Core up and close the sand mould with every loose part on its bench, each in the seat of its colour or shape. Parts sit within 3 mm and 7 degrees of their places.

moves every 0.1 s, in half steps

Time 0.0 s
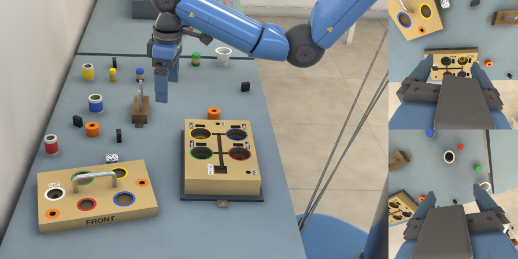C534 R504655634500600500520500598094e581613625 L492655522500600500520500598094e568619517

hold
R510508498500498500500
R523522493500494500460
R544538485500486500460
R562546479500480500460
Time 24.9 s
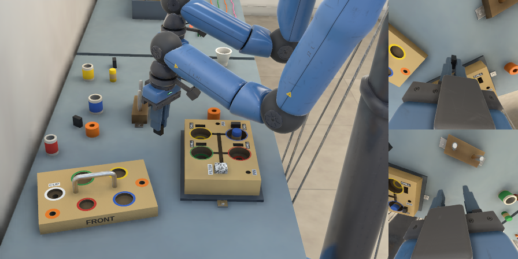C534 R490678580496600496449501586046e567645574 L487687531491599506561500580012e556641481

R419504578501538503500 L547484484501468498500
R419508578501538503500 L545486483501468498500
R419512578500538504500 L545490483498468499500
R419516578500538504500 L545492483498468499500
R419518578501538503500 L545494483500468500500
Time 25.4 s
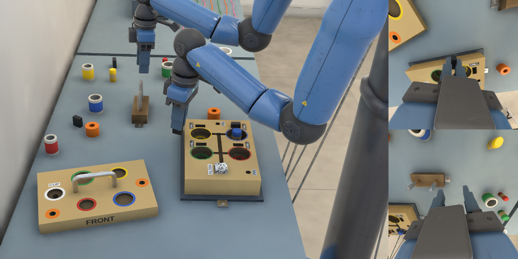C534 R468681602493600498483501598046e547640582 L500683527490599503533500594012e566644475

R420518576503538503500 L545498483500468500500
R420520576503536503500 L545500483500468500500
R424528571501534503500 L542504484501470498500
R432534564500532504500 L539508487501474498500
R450536548501524503500 L528508491500480500500
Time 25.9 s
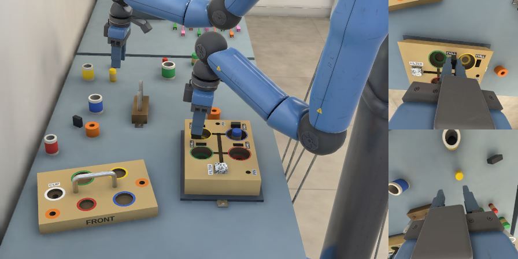C534 R447688622491600501516501599046e527629592 L512684522490599501504500600012e574645469

R467532529501516503500 L518508495500488500500
R483518514 L510504498
R496504505502502501500 L503500497500498500500
hold
L500500500
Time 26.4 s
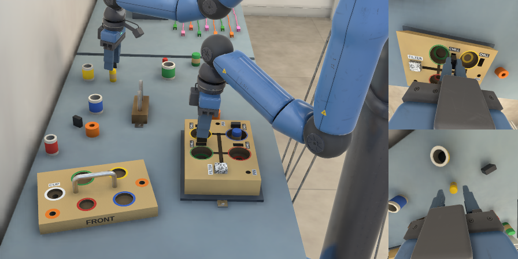C534 R443692626491600502523500597046e522624595 L514685521490599500498500600012e576645467

hold
hold
hold
hold
R501500498
hold
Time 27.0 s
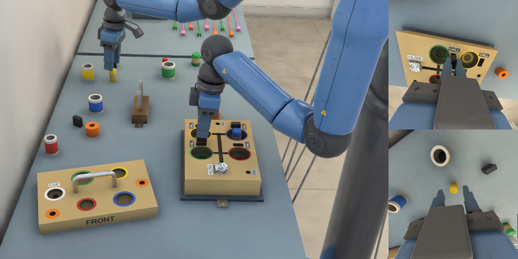C534 R443693626491600502523500597046e522624595 L514685522490599500498500600012e576645467

hold
hold
R500502500 L499502502
R499506502 L500506500
R499508502 L500508500
R502508501499502502500 L501508498
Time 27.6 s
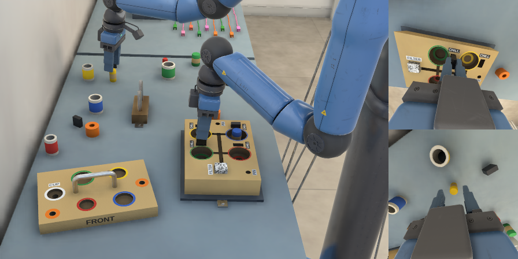C534 R443694626490600502523500597046e521624595 L514687522490599500498500600012e576645467

R502508501 L500508500
R500510500 L500510500
R500510500 L500510500
R500510500 L500510500
R500510500 L500508500
